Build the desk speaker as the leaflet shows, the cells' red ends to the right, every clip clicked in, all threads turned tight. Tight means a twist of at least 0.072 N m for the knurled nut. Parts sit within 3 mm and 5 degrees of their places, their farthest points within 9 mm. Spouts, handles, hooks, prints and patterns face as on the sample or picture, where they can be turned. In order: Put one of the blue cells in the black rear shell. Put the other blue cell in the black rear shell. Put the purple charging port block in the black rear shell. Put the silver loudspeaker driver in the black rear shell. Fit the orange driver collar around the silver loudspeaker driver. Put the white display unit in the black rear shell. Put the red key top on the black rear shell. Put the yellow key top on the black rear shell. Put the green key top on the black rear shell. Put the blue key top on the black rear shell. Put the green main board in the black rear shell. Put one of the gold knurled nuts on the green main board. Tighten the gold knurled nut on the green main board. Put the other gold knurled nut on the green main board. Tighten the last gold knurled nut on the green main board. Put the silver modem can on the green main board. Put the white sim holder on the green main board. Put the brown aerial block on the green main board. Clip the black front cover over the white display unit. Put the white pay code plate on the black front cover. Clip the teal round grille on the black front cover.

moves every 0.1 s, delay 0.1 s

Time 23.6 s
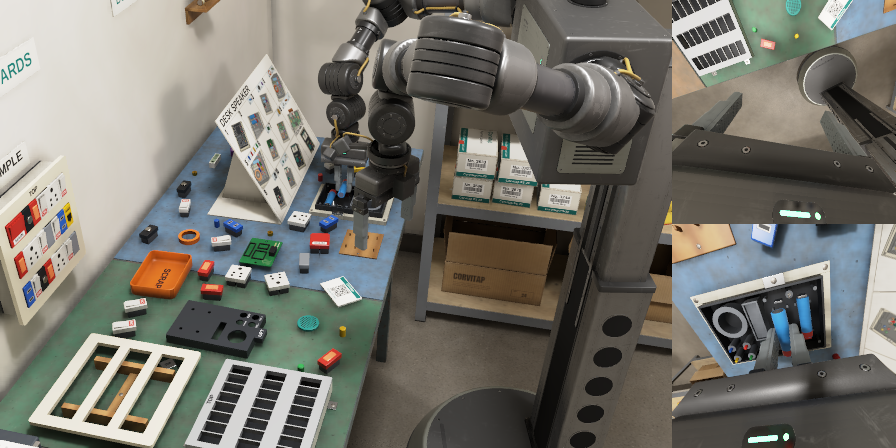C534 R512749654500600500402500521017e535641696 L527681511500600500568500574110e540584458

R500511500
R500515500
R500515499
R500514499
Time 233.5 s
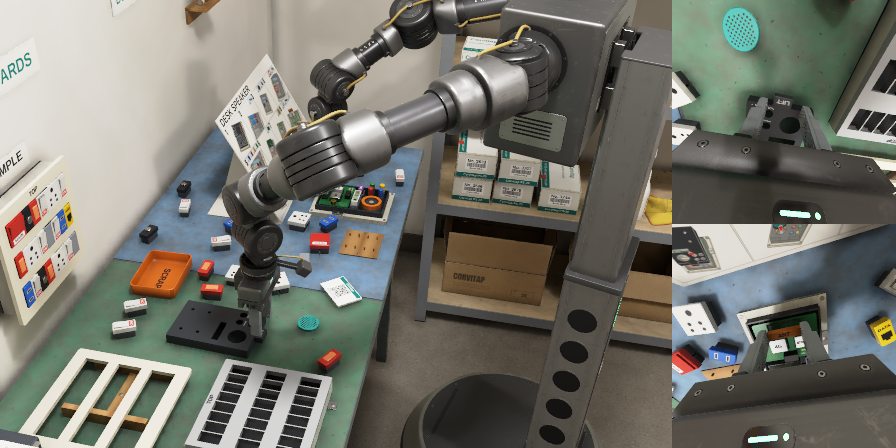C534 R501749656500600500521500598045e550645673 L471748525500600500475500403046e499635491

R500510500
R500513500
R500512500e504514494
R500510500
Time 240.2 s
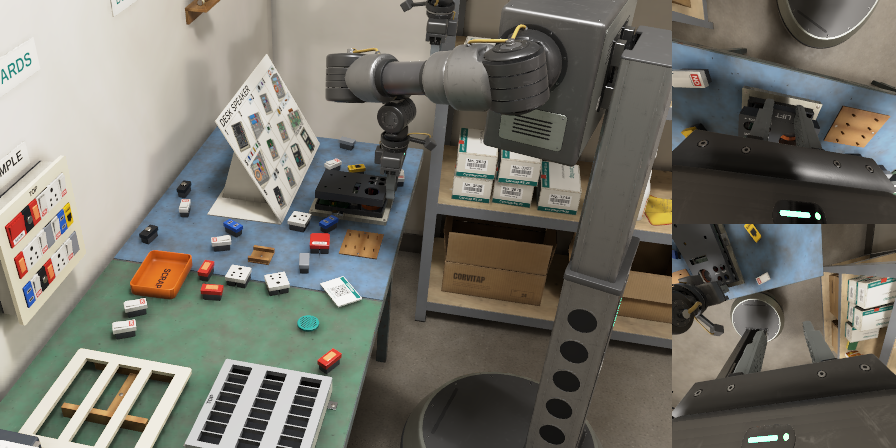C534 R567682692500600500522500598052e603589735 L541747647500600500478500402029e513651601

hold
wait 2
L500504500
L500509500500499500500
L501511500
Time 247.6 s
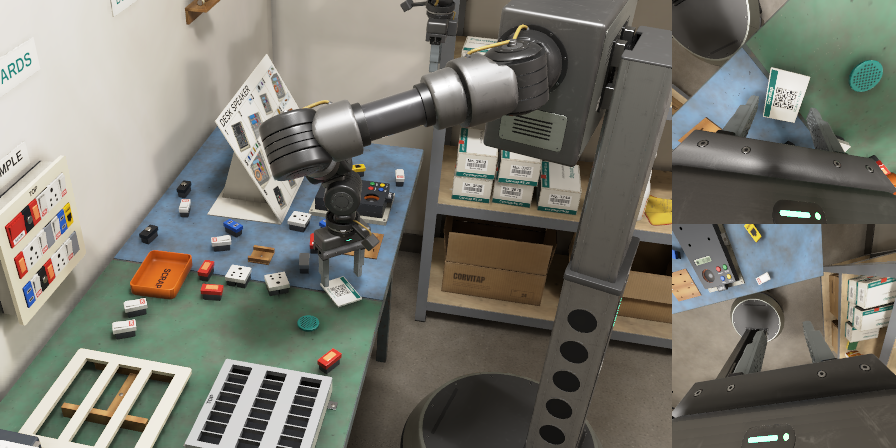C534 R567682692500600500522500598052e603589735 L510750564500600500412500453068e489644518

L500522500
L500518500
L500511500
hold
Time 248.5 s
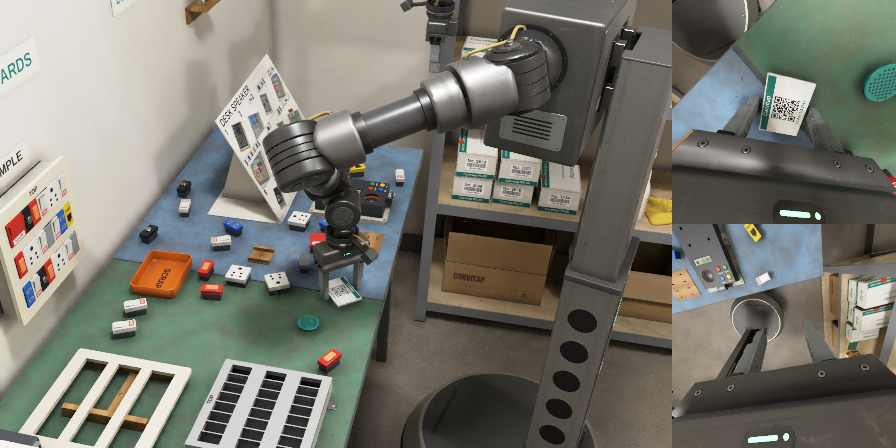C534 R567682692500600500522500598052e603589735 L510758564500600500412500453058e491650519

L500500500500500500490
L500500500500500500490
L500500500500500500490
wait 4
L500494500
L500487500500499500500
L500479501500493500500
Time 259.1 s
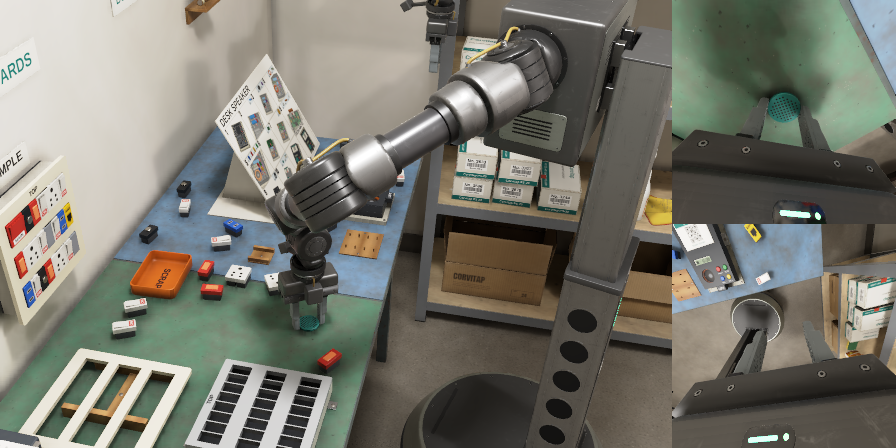C534 R567682692500600500522500598052e603590735 L493758538500600500594500535043e502649491

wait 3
L500493500
L501484501500501500500
L502472505500506500500
L504465512500512500500
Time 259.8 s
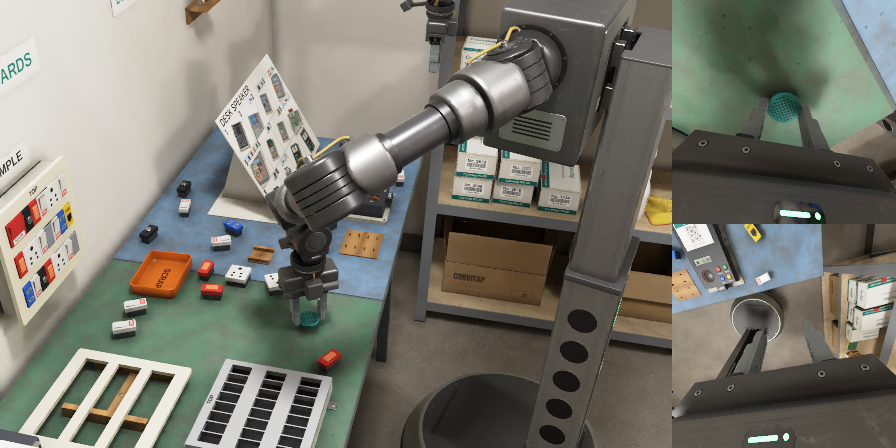C534 R567682692500600500522500598052e603590735 L493754538500600500594500534043e502648490

L509466526499516500500e487486515
L514473539499517500500
L517483550499516500500
L518491556500515500500
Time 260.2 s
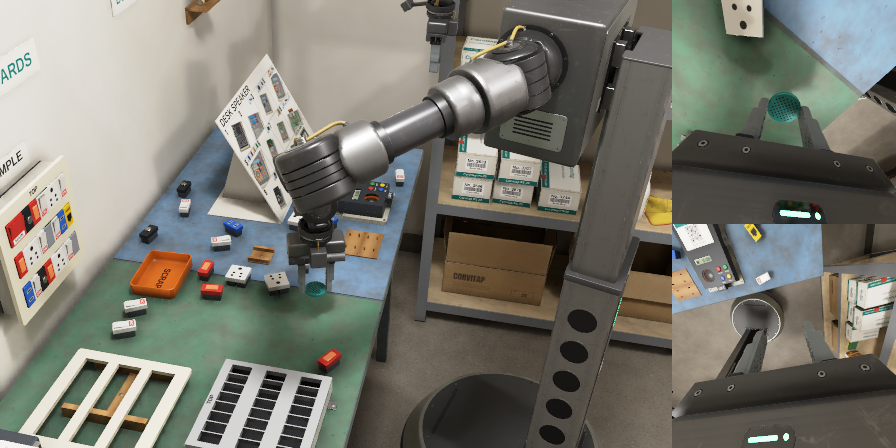C534 R567681692500600500522500598052e603589735 L497742549499600500599501513043e498643494

L519496558500514500500
L520498558500514500500e483509562
L521498558500513499500e486505567
L521498559500513499500e488497570
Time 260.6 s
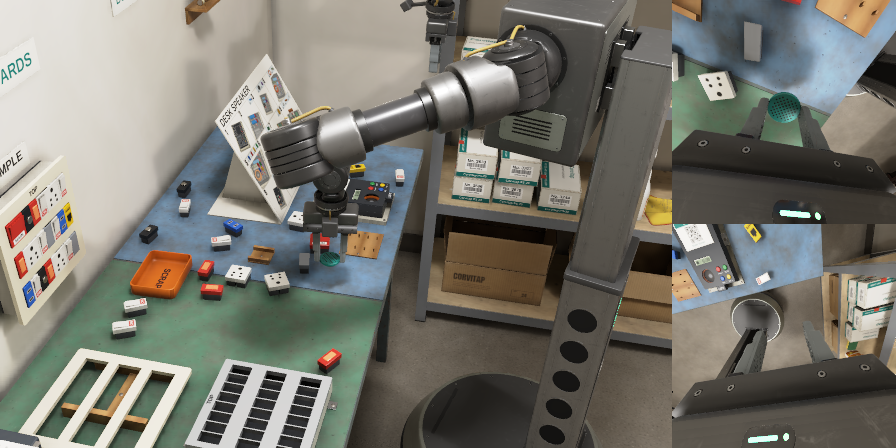C534 R567681692500600500522500598052e603589735 L505740572500600500600500494043e490646516

L520498558500513500500e492494569
L519498558500514500500
L520498558500513500500e503496566
L520497557501513500500e508492567
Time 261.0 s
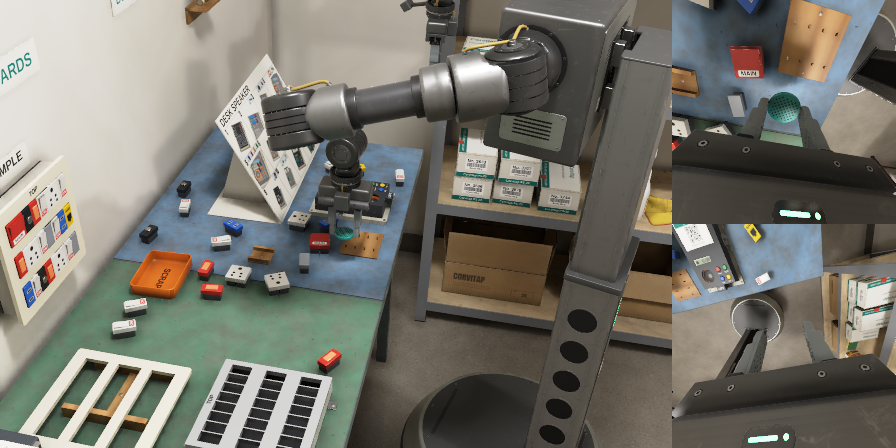C534 R567682692500600500522500598052e603589735 L513740598500600500596500473043e488645550

L520497558501513500500e512492565
L520498557500513500500
L519498557500513500500
L520499558500514500500
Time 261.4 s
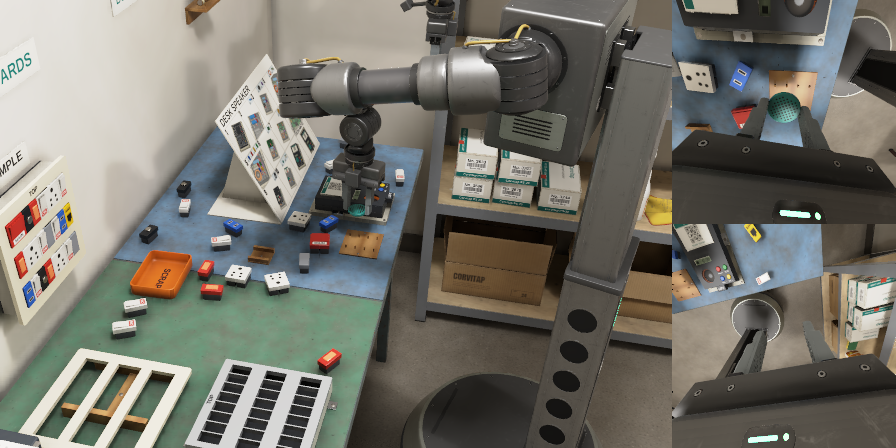C534 R567682692500600500522500598052e603589735 L520739618500600500591500459043e491643569

L519501556501515500500
L518505552501517500500
L513510539501517501500
L509513525500515501500e518503524
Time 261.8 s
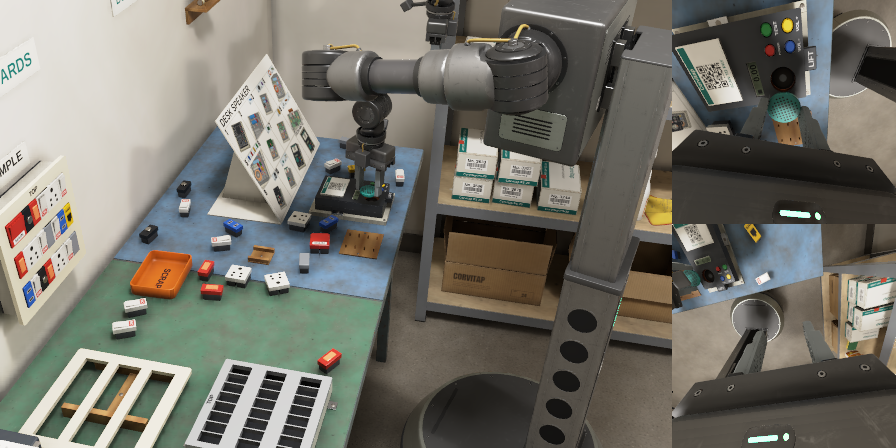C534 R567682692500600500522500598052e603589735 L527740639500600500580500440043e501644589

L504511511500510500500e510502513
L501507504501506500500
L500503500
L500501499500501500500
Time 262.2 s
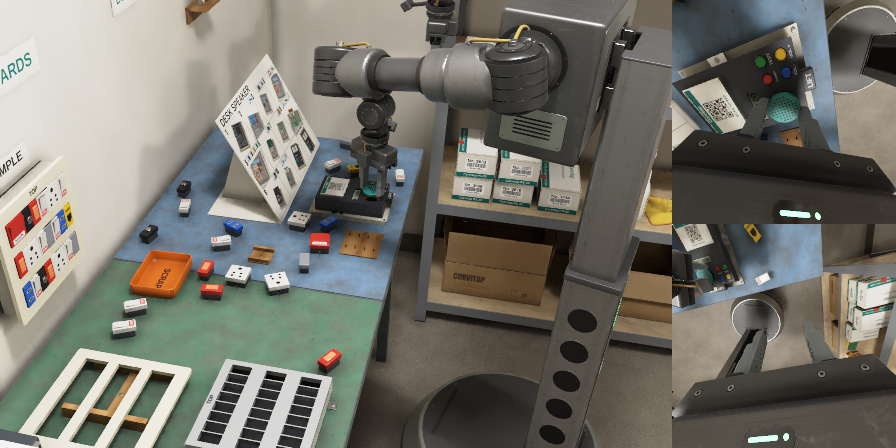C534 R567682692500600500522500598052e603590735 L529744644500600500572500430043e506645596

hold
hold
L501505500
L500511499
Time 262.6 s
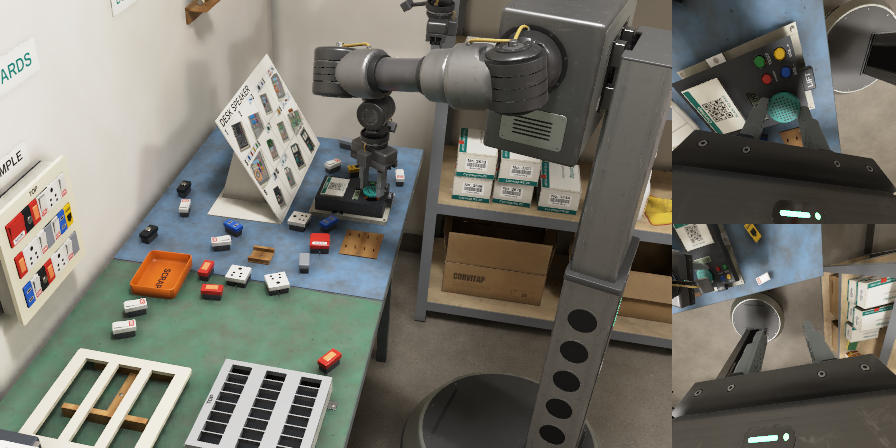C534 R567682692500600500522500598052e603590735 L529744644500600500571500430043e506645596

L500515499
L500513499
L501511500
L501513500
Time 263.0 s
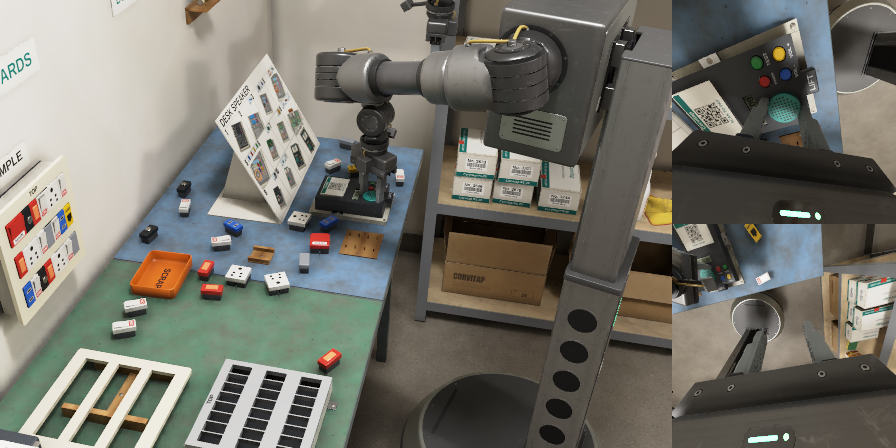C534 R567681692500600500522500598052e603590735 L529748644500600500571500430043e507648596

hold
hold
hold
L501506500
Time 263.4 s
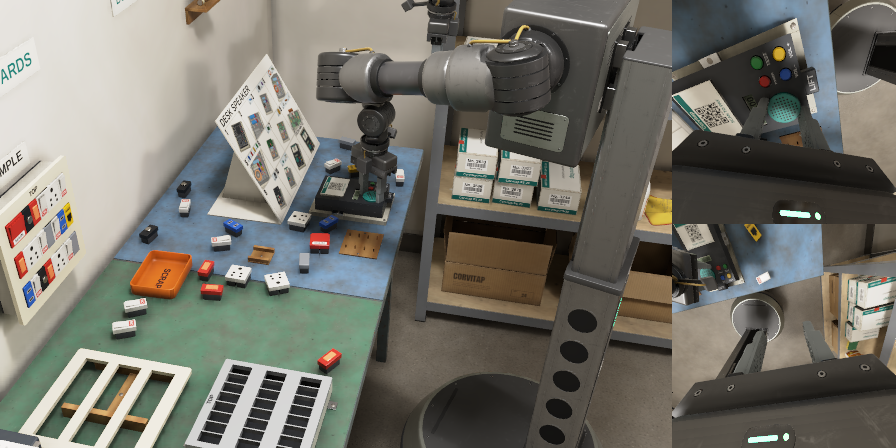C534 R567681691500600500521500598052e603590735 L529748644499600500571501430043e508648596

L501500500
L501498500
hold
hold
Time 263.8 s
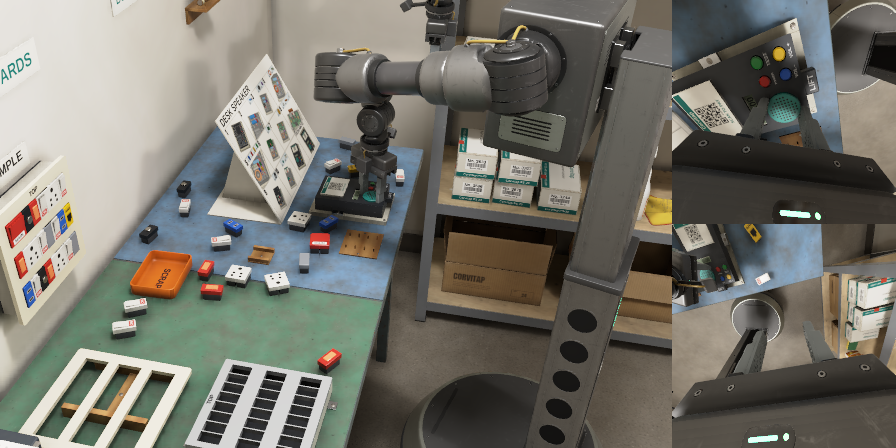C534 R567682692500600500522500598052e603590735 L529748644500600500571500430043e507648596

hold
hold
L501498500500500500510
hold
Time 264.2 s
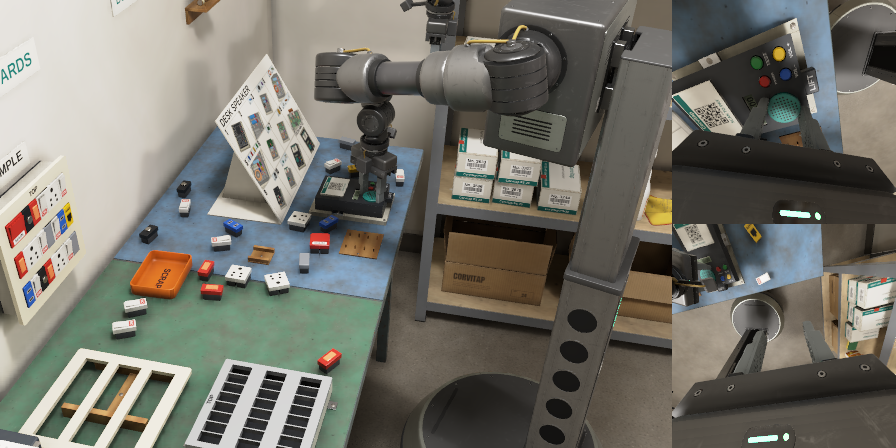C534 R567682692500600500522500598052e603589735 L529748644500600500571500430043e507648596

hold
hold
L500497500
L499493500
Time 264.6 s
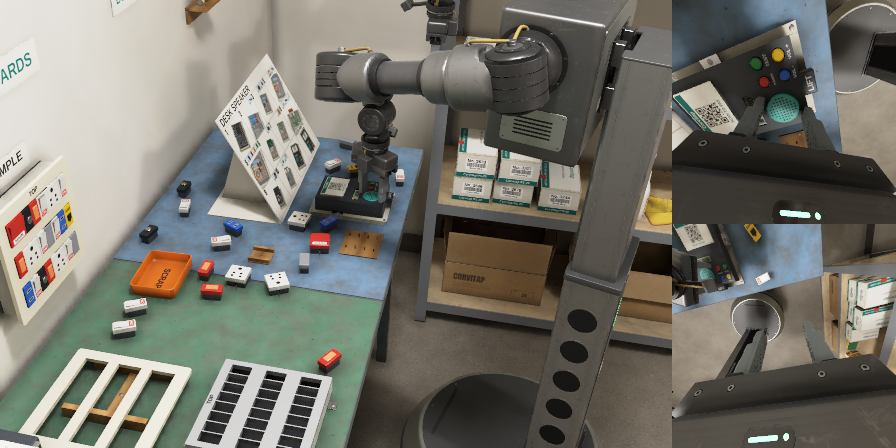C534 R567681692500600500522500598052e603590735 L529747644499600500571500430053e507648596

L498483497
L497471493
L495461486e483471487
L493457478e479467480
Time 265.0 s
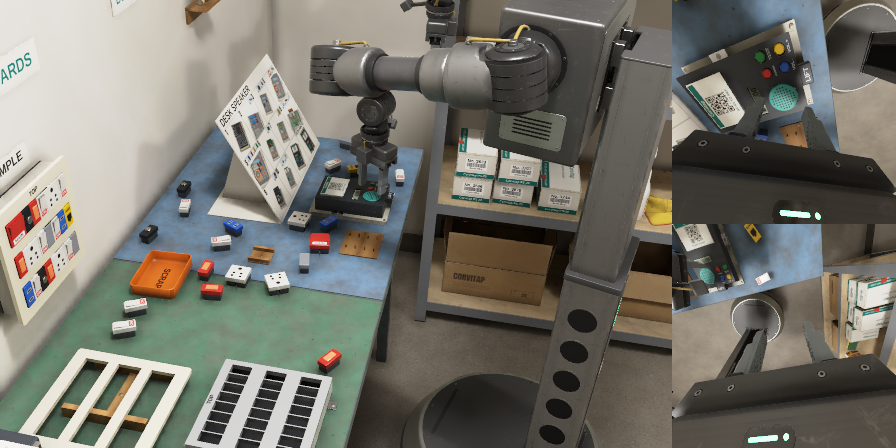C534 R567682692500600500521500598052e603590735 L528739642499600500571500430053e505644595

L491457473e479460478
L491458473e482458479
L492464476e486464480
L495472482e490475484
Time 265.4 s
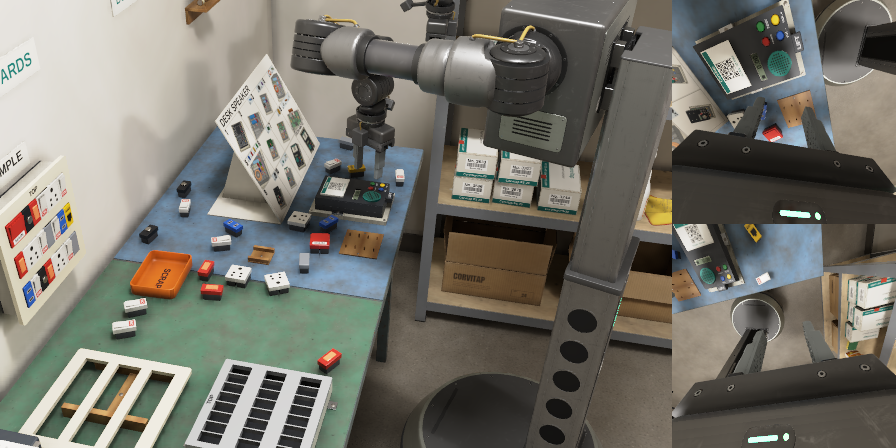C534 R567682692500600500522500598052e603590735 L525722632499600500571501430053e497629587

L496481488e492484488
L497489493e496491493
L498494497
hold
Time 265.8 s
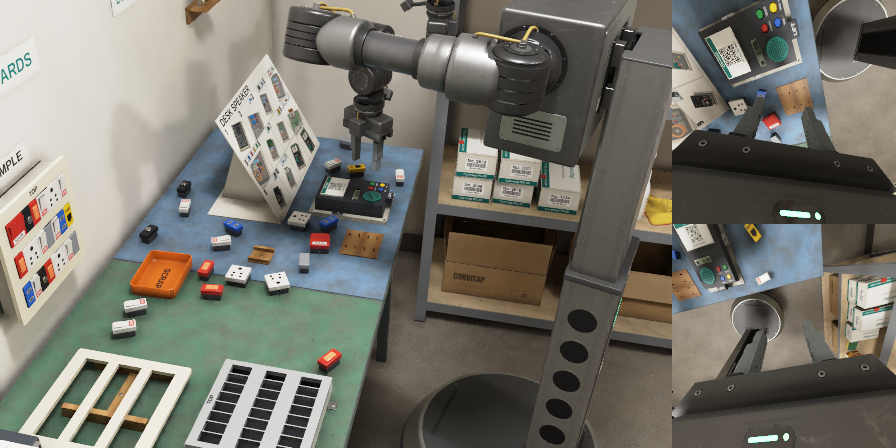C534 R567681692500600500522500598052e603590735 L523715628499600500571501430053e494622582

L500500499
hold
hold
hold
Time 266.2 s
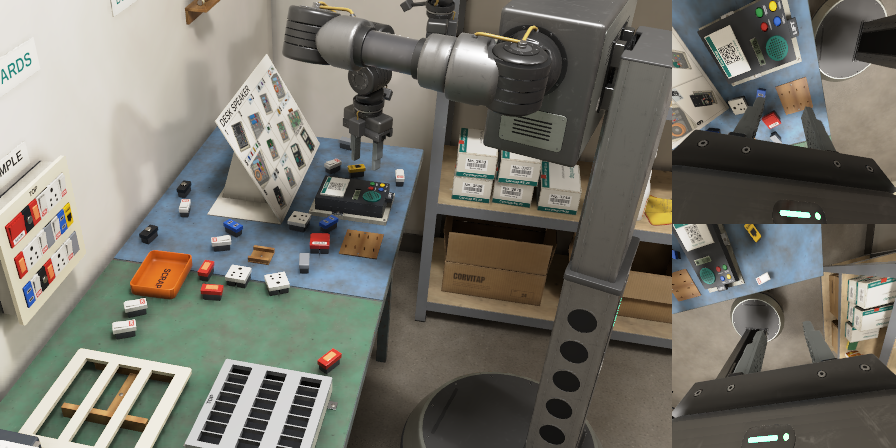C534 R567682692500600500522500598052e603590735 L523715628499600500571500430053e494621581

hold
hold
hold
hold
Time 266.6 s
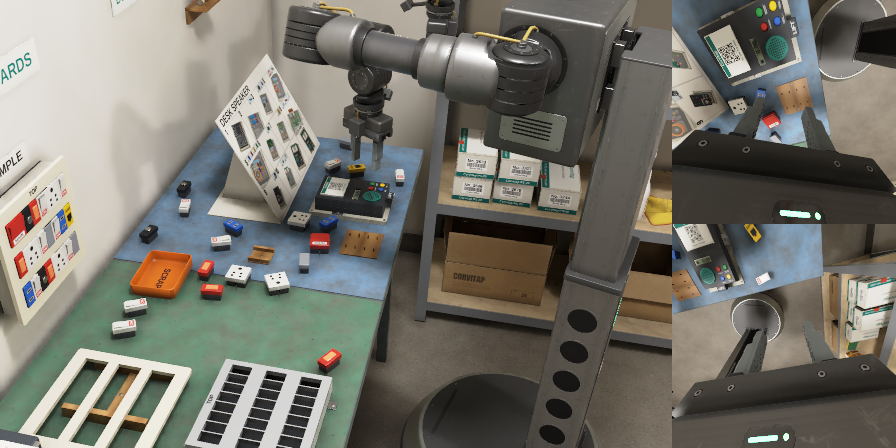C534 R567682692500600500522500598052e603590735 L523715628500600500571500430053e494621581

done
